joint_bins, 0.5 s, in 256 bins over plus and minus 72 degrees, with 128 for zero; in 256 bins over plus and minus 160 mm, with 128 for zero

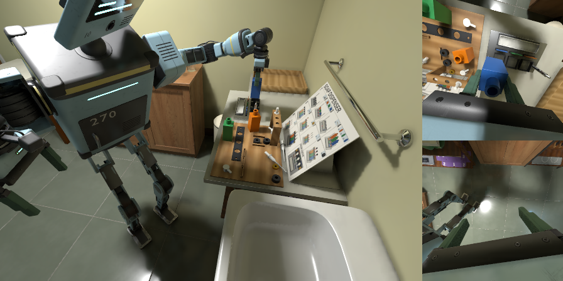R joints 124 70 -69 134 -72 99 -162, 363 -273 296, 10 12 -99, 75 -66 -1, 110. L joints -23 75 73 97 82 -112 23, 305 653 231, 0 0 -100, -52 85 0, 47. Torso joints 393. Base. Camera 823 -210 657, -54 54 -64, 72 70 -1

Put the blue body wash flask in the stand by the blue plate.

128 128 128 128 128 128 128 255 119 124 114 120 125 152 120 99 127 128 128 128
